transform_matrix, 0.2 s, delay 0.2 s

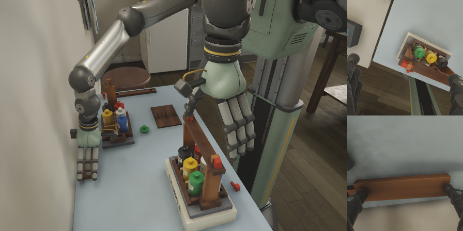R 656 -143 28, 15 -5 -99, 33 94 1, 113, tips 0 -67 144, 23 103 129, 0 64 147, -23 103 129. L 455 265 364, 0 0 -100, 9 -100 0, 126, tips 0 76 145, 23 -74 147, 0 -74 147, -23 -74 147. Base. Camera 717 552 657, -42 -71 -57, -86 51 0
right matrix: -0.932 0.329 0.152 0.656 0.326 0.944 -0.045 -0.143 -0.158 0.008 -0.987 0.028; gripper: 0.113; thumb: 0.000 -0.067 0.144; index: 0.023 0.103 0.129; middle: 0.000 0.064 0.147; ring: -0.023 0.103 0.129
left matrix: 0.996 0.086 0.005 0.455 0.086 -0.996 0.004 0.265 0.005 -0.004 -1.000 0.364; gripper: 0.126; thumb: 0.000 0.076 0.145; index: 0.023 -0.074 0.147; middle: 0.000 -0.074 0.147; ring: -0.023 -0.074 0.147
base: 0.000 0.000 0.000

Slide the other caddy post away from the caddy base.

right matrix: -0.931 0.329 0.155 0.644 0.327 0.944 -0.038 -0.090 -0.159 0.016 -0.987 0.026; gripper: 0.098; thumb: 0.000 -0.062 0.146
